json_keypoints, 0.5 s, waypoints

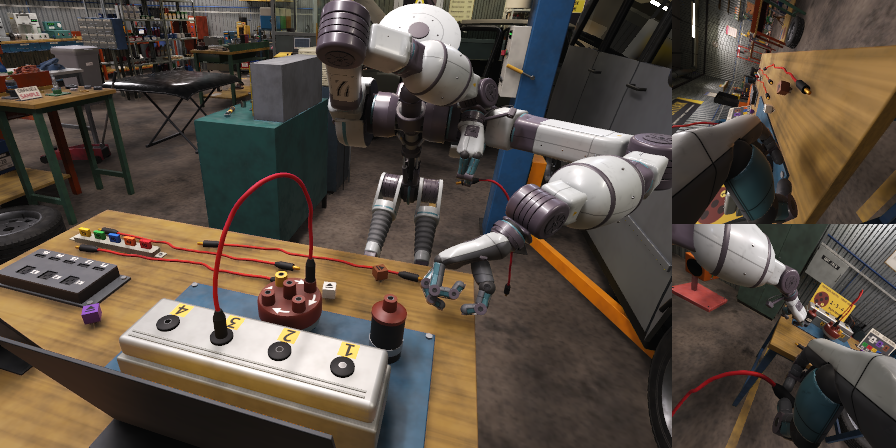R 356 201 130, 0 1 -100, 99 -12 0, 3, tips 25 41 134, 27 72 135, 9 56 78. L 820 194 37, 64 -3 -76, 6 100 0, 14, tips 24 -34 133, 26 -82 136, 9 -54 93. Base. Camera 1450 140 536, -85 -25 -47, -29 96 2
{"right": {"points": [355.6, 200.0, 250.3, 344.4, 202.2, 130.3, 367.2, 199.4, 130.3], "thumb": [25.0, 40.8, 133.6], "index": [27.5, 72.5, 134.9], "middle": [8.5, 55.9, 78.4]}, "left": {"points": [742.3, 197.8, 129.1, 820.5, 210.6, 37.3, 818.6, 176.7, 37.3], "thumb": [24.4, -33.9, 133.3], "index": [25.8, -82.2, 135.7], "middle": [8.6, -54.3, 92.7]}, "base": [0.0, 0.0, 0.000]}

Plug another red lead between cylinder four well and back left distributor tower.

{"right": {"points": [355.5, 199.6, 250.3, 345.8, 201.8, 130.3, 365.6, 199.3, 130.3], "thumb": [27.0, 49.4, 130.5], "index": [28.9, 64.3, 130.2], "middle": [8.6, 55.9, 78.5]}, "left": {"points": [742.2, 198.0, 129.3, 820.4, 210.8, 37.6, 818.5, 176.9, 37.6], "thumb": [24.3, -33.5, 133.2], "index": [25.8, -82.1, 135.6], "middle": [8.6, -54.2, 92.0]}}
